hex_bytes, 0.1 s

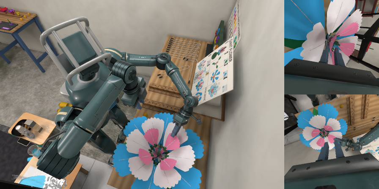R -26 558 360, 20 98 6, 38 -13 92, 20. L 150 850 342, -41 71 -58, -55 -70 -46, 18. Base. Camera 1877, -3 81 59, 100 3 0

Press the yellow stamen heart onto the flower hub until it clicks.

800800800800800800D157C37FC7948117F1841D73800800800
